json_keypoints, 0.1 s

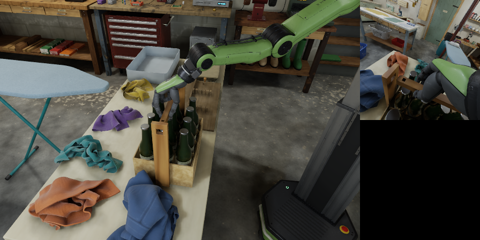R 729 -397 278, 20 17 -97, 65 -76 0, 15, tips 15 30 124, 24 60 126, 6 60 125, -10 43 56. Base. Camera 1110 160 773, -49 -62 -61, -79 62 1
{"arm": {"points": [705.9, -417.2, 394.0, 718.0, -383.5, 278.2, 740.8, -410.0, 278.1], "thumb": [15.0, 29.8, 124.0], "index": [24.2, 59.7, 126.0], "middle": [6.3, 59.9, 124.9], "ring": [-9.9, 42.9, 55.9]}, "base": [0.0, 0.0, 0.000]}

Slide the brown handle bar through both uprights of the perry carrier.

{"arm": {"points": [706.8, -416.2, 394.1, 724.3, -388.1, 278.3, 737.6, -403.6, 278.4], "thumb": [15.0, 46.8, 119.0], "index": [22.4, 49.9, 122.7], "middle": [6.3, 53.9, 123.0], "ring": [-9.9, 42.5, 56.2]}}
